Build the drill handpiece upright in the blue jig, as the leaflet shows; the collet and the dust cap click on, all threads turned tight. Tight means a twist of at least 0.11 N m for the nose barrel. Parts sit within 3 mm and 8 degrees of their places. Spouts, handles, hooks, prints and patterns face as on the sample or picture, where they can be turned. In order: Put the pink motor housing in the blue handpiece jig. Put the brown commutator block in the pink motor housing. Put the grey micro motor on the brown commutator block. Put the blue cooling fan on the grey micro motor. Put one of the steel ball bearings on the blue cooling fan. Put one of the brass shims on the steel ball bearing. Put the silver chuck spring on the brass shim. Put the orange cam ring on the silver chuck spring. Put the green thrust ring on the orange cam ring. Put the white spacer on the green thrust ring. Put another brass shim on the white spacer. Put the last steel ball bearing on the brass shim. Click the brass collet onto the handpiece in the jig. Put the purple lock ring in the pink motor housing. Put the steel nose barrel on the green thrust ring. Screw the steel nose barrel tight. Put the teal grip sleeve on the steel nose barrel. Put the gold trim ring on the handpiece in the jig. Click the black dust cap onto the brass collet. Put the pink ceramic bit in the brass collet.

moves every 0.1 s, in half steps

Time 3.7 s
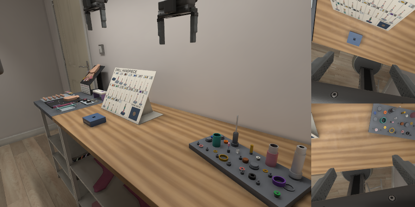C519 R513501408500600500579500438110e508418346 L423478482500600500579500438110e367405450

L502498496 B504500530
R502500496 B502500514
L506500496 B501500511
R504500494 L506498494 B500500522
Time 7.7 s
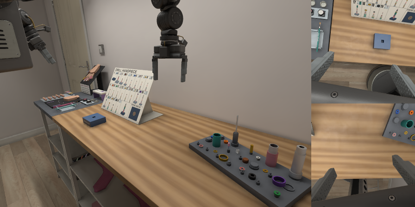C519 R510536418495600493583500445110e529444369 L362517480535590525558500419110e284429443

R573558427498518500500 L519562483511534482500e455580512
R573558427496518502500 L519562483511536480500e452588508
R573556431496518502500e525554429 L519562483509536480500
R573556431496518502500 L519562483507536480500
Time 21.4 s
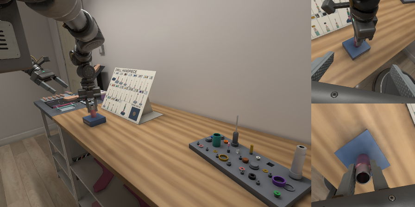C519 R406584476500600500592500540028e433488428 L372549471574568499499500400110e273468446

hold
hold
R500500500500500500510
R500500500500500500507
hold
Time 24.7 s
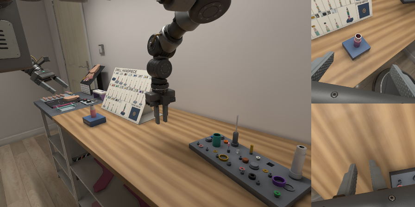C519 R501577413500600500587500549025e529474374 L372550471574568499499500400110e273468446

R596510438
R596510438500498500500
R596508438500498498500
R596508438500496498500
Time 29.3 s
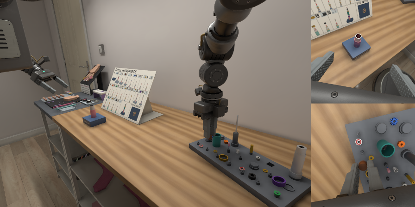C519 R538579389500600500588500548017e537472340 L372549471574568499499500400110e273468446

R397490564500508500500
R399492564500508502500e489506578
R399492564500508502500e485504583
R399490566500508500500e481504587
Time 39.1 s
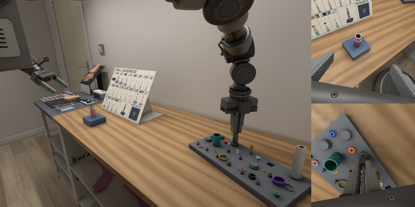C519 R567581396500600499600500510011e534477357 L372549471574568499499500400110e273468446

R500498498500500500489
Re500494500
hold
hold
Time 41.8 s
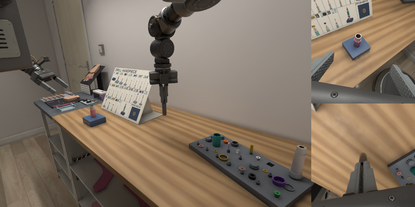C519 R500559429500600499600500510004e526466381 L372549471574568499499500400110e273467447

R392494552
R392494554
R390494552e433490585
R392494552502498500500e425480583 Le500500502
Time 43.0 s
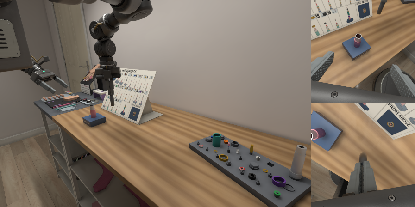C519 R436556461500600500599500511004e478464424 L372549471574568499499500400110e273467447

R392494552
R394494550
R400494548
R418496541
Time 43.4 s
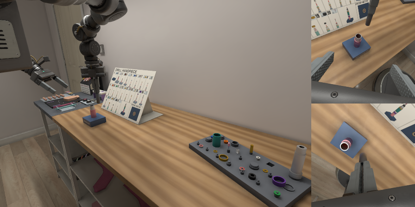C519 R415555471500600500599500511004e454463430 L372549471574568499499500400110e273467446

R437496530
R461496519
R478498509
R492500506
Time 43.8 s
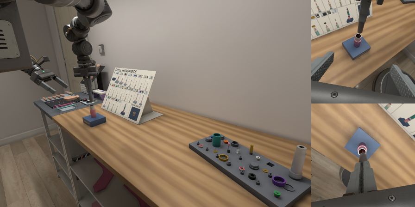C519 R406555475500600500599500511004e442465431 L372549471574568499499500400110e273467447

R498500502
hold
hold
R500508500498500500500
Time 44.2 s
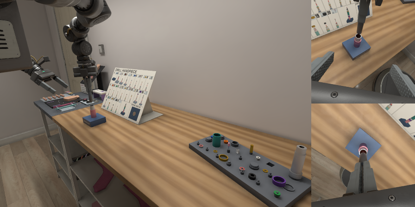C519 R405555476500600500599500511004e441465431 L372549471574568499499500400110e273467447

R500516500
R500526500
R502526500500498500500
R502522500
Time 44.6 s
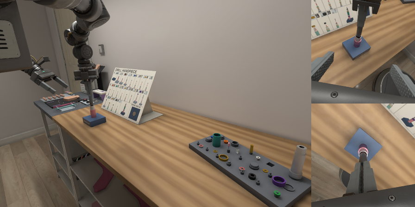C519 R406560476500600499599500511004e440468431 L372550471574568499499500400110e273467446

R500514500
hold
hold
R500500498
hold
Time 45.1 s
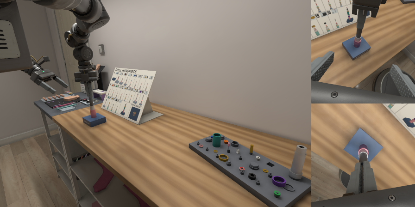C519 R405561476500600499599500512004e439469431 L372549471574568499499500400110e273467446

hold
R500508500
R500518500
R500534500
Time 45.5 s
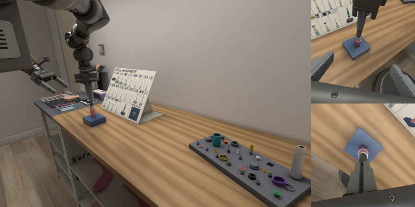C519 R406563476500600499599500512004e439471431 L372549471574568499499500400110e273467446

R500544500
R500548498e486528497
R500538500
R500526500
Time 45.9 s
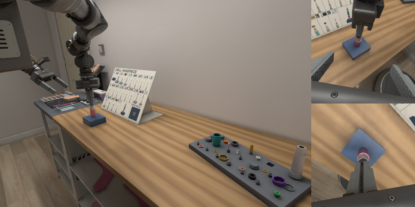C519 R405571476500600499599500512004e436476430 L372549471574568499499500400110e273467446

R500514500
R500506500
hold
hold
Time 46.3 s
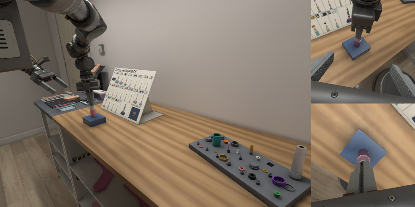C519 R405573476500600499599500512004e435478430 L372549471574568499499500400110e273467447

R500500498500500500510
R500500498500500500507
hold
hold
R500498500
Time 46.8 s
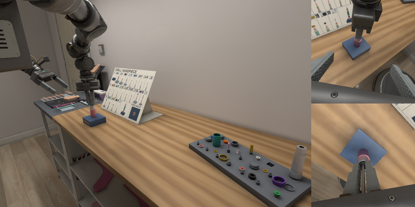C519 R405573476500600499599500512011e436478430 L372549471574568499499500400110e273467447

R500488500
R500474500
R502450500
R502432500
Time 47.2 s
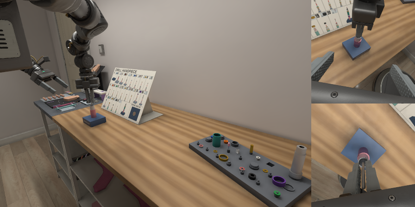C519 R405570476500600499599500512011e437474430 L372549471574568499499500400110e273467446

R500422500
R502428496
R516444493500506500500
R537464485500510500500e554466500
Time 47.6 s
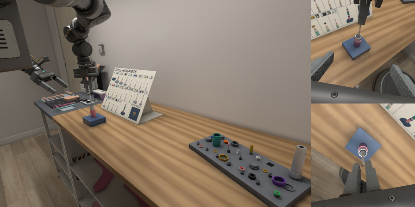C519 R406555476500600500599500510011e442465431 L372549471574568499499500400110e273467446

R565484472498518500500
R587494463498524500500
R604500456500530500500
R608500454500530500513
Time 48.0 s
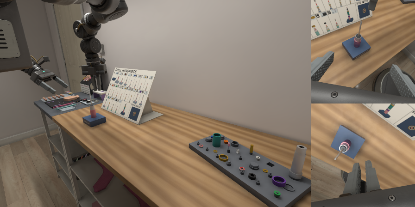C519 R421553469500600499600500495011e461462429 L372549471574568499499500400110e273467447

R612500452500530500500e621496467
R610500452498530500500
R610500452500530500500
R610502450498532500500
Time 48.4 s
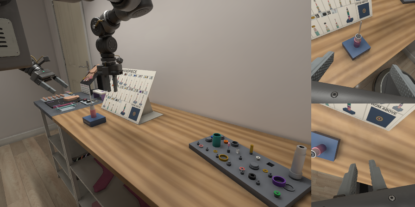C519 R443553460500600499597500475024e484462421 L372549471574568499499500400110e273467447

R612500452500532500500
R610500452500530500500e594498438
R612500452500530500500e587494433
R608500452498530500500e579496433
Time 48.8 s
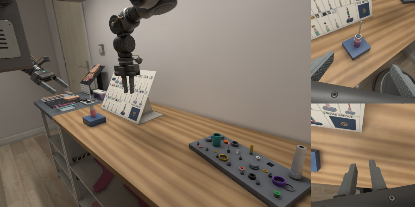C519 R465553450500600500589500455024e503462409 L372550471574568499499500400110e273467446

R608500452498532500500e575500429
R610500452500532500500e573500423
R612502452500530500500e567504421
R612500452500530500500e563500418
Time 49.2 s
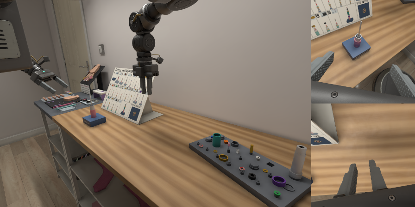C519 R487553440499600499578500437024e518462394 L372550471574568499499500400110e273467446

R610500452500530500500e553498422
R608500454500530498500
R608500454500530498500
R610502452500530500500
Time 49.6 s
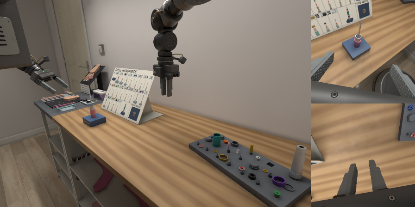C519 R508553431500600499563500422024e527463378 L372550471574568499499500400110e274467447

R612500452500532500500
R610500452500532500500
R608500452498532498500
R606504454498530498500
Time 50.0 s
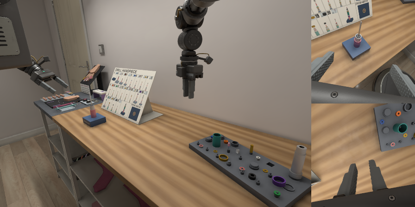C519 R530553421499600499544500410024e533464365 L372549471574568499499500400110e274467447

R596520460500526498500
R583542465500522500500
R563572472500516500500e500528496
R545596482500512500500e494536512
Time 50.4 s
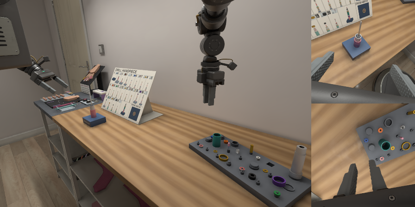C519 R546559415499600499531500405024e534467361 L372549471574568499499500400110e273467447

R526610489500508498500e491546526
R516610495500506498500
R506594496
R502572496
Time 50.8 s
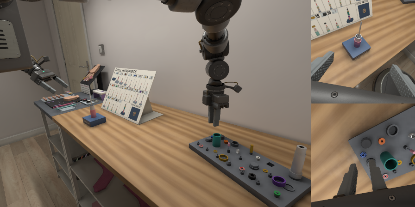C519 R551580412499600499526499403024e532477366 L372549471574568499499500400110e273467446

R500544500
R500526502
R498510502
hold
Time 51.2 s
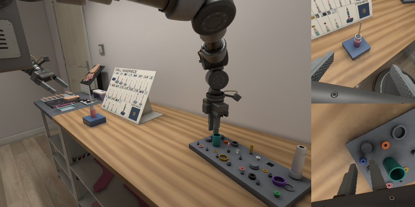C519 R551588412500600499526499403024e530481368 L372549471574568499499500400110e273467447

hold
hold
R502508498
R502516498502500500500
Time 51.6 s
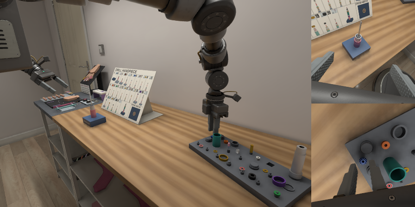C519 R551589412500600499526499403024e530481368 L372549471574568499499500400110e273467447

R500524500
R500526500
R498524500
R500516500
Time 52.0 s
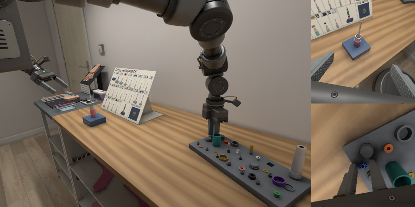C519 R551594412499600500526500403024e529485369 L372549471574568499499500400110e273467447

hold
hold
hold
R500498500500500498476
hold
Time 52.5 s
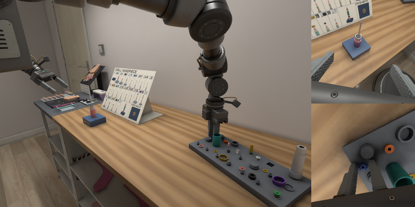C519 R551595412500600500526500403024e529485370 L372549471574568499499500400110e273467446

R500500500500500500500
hold
hold
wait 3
R498488500
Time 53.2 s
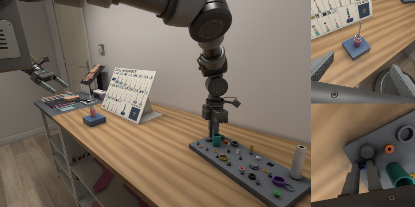C519 R551594412500600500526500403015e529485370 L372549471574568499499500400110e273467446

R494472502
R480450509500494500500
R459438516500488500500e512454490
R431440529500480500500
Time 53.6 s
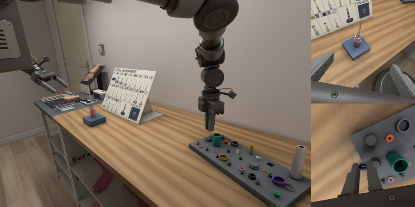C519 R546585414500600500531500405015e531479367 L372549471574568499499500400110e273467447

R408454539500476500500
R396468544498472500500
R394474546500470502500
R392476546500470502500e482488545
